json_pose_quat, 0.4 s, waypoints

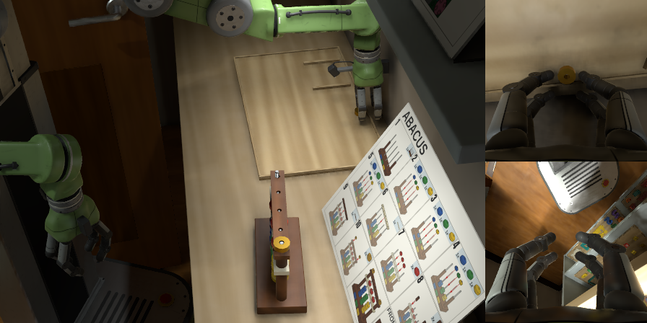R 168 -185 42, 0 0 -100, 46 89 0, 30, tips 18 -23 146, 18 23 147, -18 23 147, -18 -23 147. L 617 434 26, 10 2 -99, -25 97 0, 37, tips 18 26 147, 18 -26 146, -18 -26 147, -18 26 147. Base. Camera 721 -855 982, -24 71 -66, 96 29 -4
{"right": {"position": [0.168, -0.185, 0.042], "rotation": [0.000, 0.235, 0.972, 0.000], "gripper": 0.030, "thumb": [0.018, -0.023, 0.146], "index": [0.018, 0.023, 0.147], "middle": [-0.018, 0.023, 0.147], "ring": [-0.018, -0.023, 0.147]}, "left": {"position": [0.617, 0.434, 0.026], "rotation": [0.050, -0.128, 0.991, 0.006], "gripper": 0.037, "thumb": [0.018, 0.026, 0.147], "index": [0.018, -0.026, 0.146], "middle": [-0.018, -0.026, 0.147], "ring": [-0.018, 0.026, 0.147]}, "base": [0.000, 0.000, 0.000]}

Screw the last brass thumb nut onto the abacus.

{"right": {"rotation": [0.001, 0.229, 0.974, 0.000], "thumb": [0.018, -0.023, 0.147]}, "left": {"position": [0.617, 0.433, 0.026], "rotation": [0.048, -0.122, 0.991, 0.006], "gripper": 0.026, "thumb": [0.018, 0.020, 0.147], "index": [0.018, -0.021, 0.146], "middle": [-0.018, -0.019, 0.147], "ring": [-0.018, 0.019, 0.147]}}
